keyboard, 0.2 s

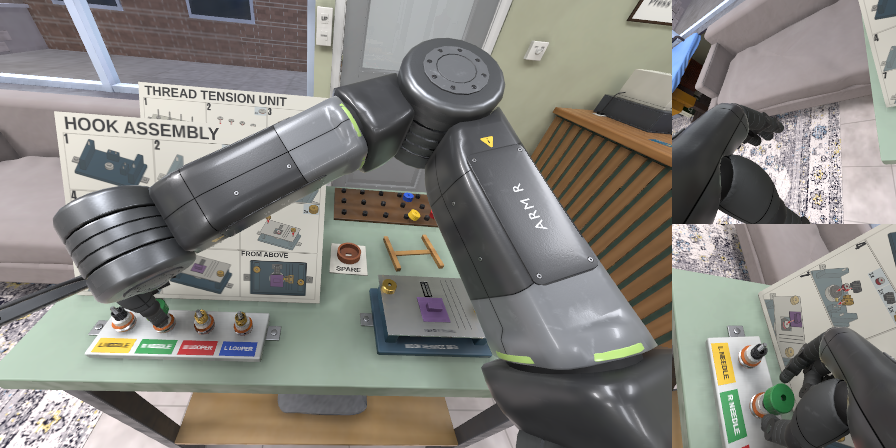R -237 346 197, 0 100 0, -76 0 65, 22, tips 15 22 124, 14 74 126, 7 44 68, -9 40 61, -22 40 54. L -488 103 36, 0 100 0, 48 0 -88, 96, tips 15 12 123, 21 -106 124, 4 -106 125, -13 -107 122, -28 -104 102. Base. Head -29 32. Camera 415, 5 64 76, 100 -8 0

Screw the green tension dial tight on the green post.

R> x4 thumb 0 5 1 index 1 -7 0 middle 0 -2 4 ring 0 0 4 little 1 0 4 L> w1
